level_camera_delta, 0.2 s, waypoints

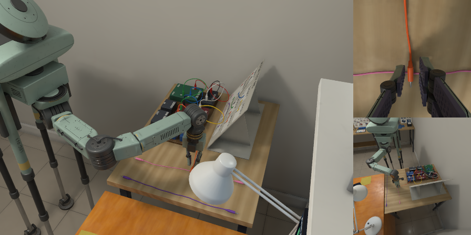R 69 1017 1003, 0 100 0, 96 0 -29, 21. Base. Camera 1059, 0 61 79, 100 0 0

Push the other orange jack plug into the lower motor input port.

R498515501500497500500 B500500500
